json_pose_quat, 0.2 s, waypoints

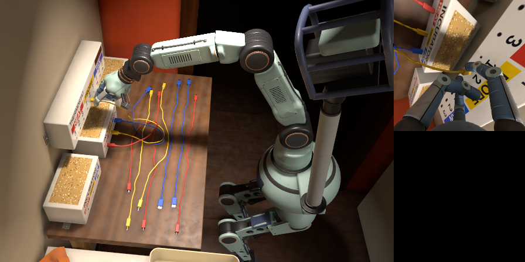R 658 -4 194, 61 -1 -80, 79 -2 61, 31, tips 0 28 103, 18 11 146, -18 10 146. Base. Camera 345 938 1129, -2 -67 -74, -100 -5 7
{"arm": {"position": [0.658, -0.004, 0.194], "rotation": [0.228, 0.677, 0.663, 0.224], "gripper": 0.031, "thumb": [0.000, 0.028, 0.103], "index": [0.018, 0.011, 0.146], "middle": [-0.018, 0.010, 0.146]}, "base": [0.000, 0.000, 0.000]}

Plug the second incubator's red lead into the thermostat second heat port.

{"arm": {"position": [0.644, -0.002, 0.211], "rotation": [0.227, 0.672, 0.667, 0.226], "thumb": [0.000, 0.028, 0.102], "index": [0.018, 0.010, 0.146], "middle": [-0.018, 0.010, 0.147]}}
